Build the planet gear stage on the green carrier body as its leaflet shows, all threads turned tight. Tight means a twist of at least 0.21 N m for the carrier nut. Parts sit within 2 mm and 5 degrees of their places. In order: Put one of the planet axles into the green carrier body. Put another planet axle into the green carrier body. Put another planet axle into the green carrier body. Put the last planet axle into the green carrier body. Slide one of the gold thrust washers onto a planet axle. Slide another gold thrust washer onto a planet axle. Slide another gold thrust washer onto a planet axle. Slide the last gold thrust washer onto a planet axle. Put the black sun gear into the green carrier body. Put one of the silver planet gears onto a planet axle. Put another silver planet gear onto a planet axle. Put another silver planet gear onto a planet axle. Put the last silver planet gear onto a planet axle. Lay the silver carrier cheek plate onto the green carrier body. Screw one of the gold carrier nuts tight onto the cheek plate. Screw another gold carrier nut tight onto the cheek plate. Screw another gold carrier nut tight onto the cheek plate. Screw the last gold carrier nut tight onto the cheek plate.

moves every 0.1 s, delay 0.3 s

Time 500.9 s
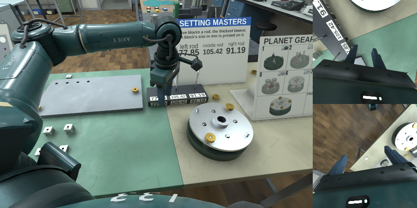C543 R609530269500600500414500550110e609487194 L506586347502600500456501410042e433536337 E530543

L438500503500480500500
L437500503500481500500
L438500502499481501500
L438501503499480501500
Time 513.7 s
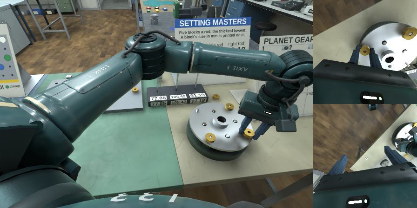C543 R609530269500600500414500550110e609487194 L570594315500600500418500557028e495539328 E530543

L501501500500552500500
L501501500500533500500
hold
hold
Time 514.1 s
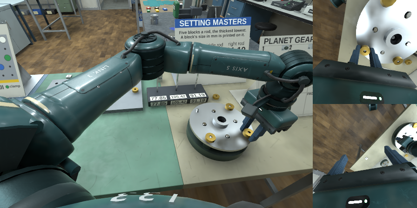C543 R609530269500600500414500550110e609487194 L570594315501600500484500599028e495539328 E530543

L501501500500500500500
hold
hold
L500500500500500500500
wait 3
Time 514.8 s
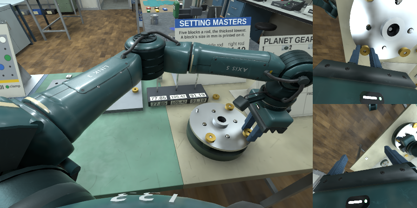C543 R609530269500600500414500550110e609487194 L570594315501600500504500600028e495539328 E530543

L501500500500498500511
L501501500500493500500
L501501500500475500500
L500501500500455500500
L500500500500445499500
L500500500500444499500
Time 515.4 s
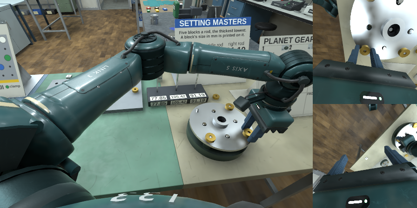C543 R609530269500600500414500550110e609487194 L570594315501600500500500600037e495539328 E530543

L500500500500444500500
L500500500500443500500
L500500500500443499500
L500500500500443499500
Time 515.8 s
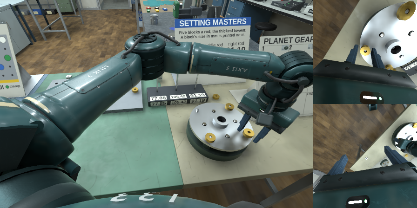C543 R609530269500600500414500550110e609487194 L570594315501600500433501575039e495539328 E530543

L500500500499443499500
L500500500499444500500
L500500500500443500500
L500500500500443500500
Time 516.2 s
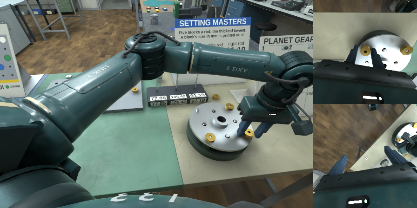C543 R609530269500600500414500550110e609487194 L570594315501600501400501500039e495539328 E530543

L500500500500443499500
L500500500500443499500
L500500500500444500500
L500500500500443500500
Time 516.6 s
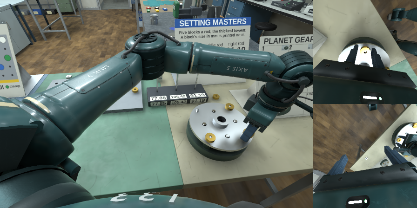C543 R609530269500600500414500550110e608487194 L570594315501600500433501426039e495539328 E530543

L500500500500443500500
L500500500500443499500
L500500500500443499500
L500500500500444500500
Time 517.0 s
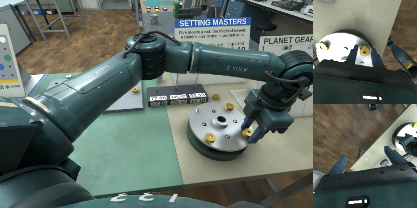C543 R609530269500600500414500550110e608487194 L570594315501600500510500400039e495539328 E530543

L500500500500444500500
L500500500500443500500
L500499500500443499500
L500499500500443499500
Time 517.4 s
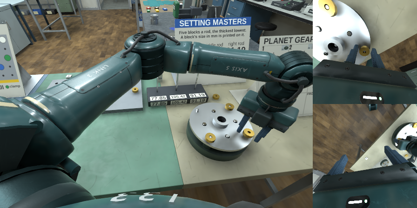C543 R609530269500600500414500550110e609487194 L570594315501600500580499441039e495538328 E530543

L500500500500443500500
L500501500499443500500
L500500500500443500500
L500500500500447500479
